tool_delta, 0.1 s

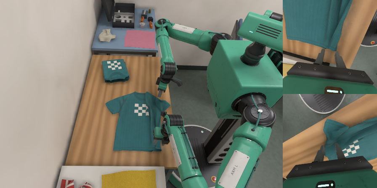R 168 911 789, -10 100 0, -28 -3 -96, 36. L 142 923 451, -19 98 0, 98 19 1, 36. Base. Camera 999, 4 76 65, 100 -5 0

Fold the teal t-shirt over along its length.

R482501497500501517500 L500484498498500500500 B500500500
